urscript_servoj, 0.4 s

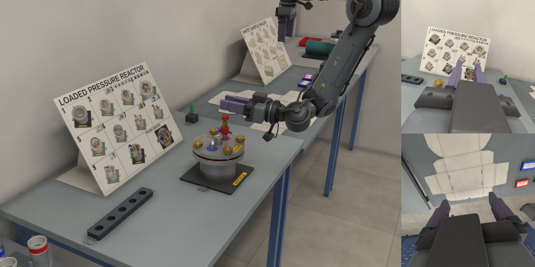R joints -40 12 -7 138 32 -98 -18, 200 -270 1099, 0 0 -100, 0 -100 0, 94. L joints -51 20 -12 80 51 53 46, 160 394 1043, 100 8 4, 8 -100 -1, 30. Torso joints 727. Base. Camera -321 1489 1510, 41 -80 -43, -89 -46 1
servoj([-0.7002, 0.2043, -0.1284, 2.4095, 0.5507, -1.7079, -0.3160]) # right
rq_move(0) # right
servoj([-0.8835, 0.3472, -0.2104, 1.3953, 0.8841, 0.9288, 0.7967]) # left
rq_move(172) # left
set_torso([0.727])
set_base([0.000, 0.000, 0.0000])

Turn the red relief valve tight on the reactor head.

servoj([-0.8832, 0.3460, -0.2054, 1.3904, 0.8841, 0.9338, 0.8016]) # left
